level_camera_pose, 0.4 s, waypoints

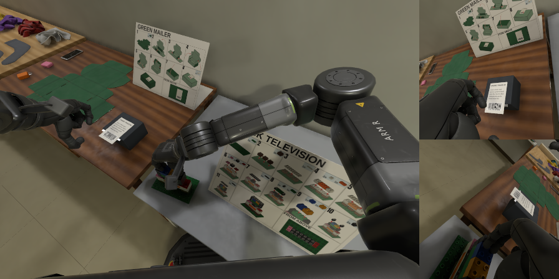R -124 496 241, 0 100 0, -93 0 38, 45, tips 15 16 124, 23 76 125, 7 76 125, -10 40 66, -21 39 60. L -324 354 276, 1 100 0, 7 0 -100, 28, tips 16 -17 107, 17 -76 108, 6 -44 74, -10 -40 66, -21 -39 59. Base. Camera 636, 0 81 59, 100 0 0
R469624310500600500407500538045t500500500i500500500m500500500r500500500l500500500 L419589319501600500507500400028t500500500i500500500m500500500r500500500l500500500 B500500500

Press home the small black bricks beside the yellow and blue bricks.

R469623310502600500408502538047t500500501i501502500m499502501r500501500l500501500 Li500499500m500500499l501500499
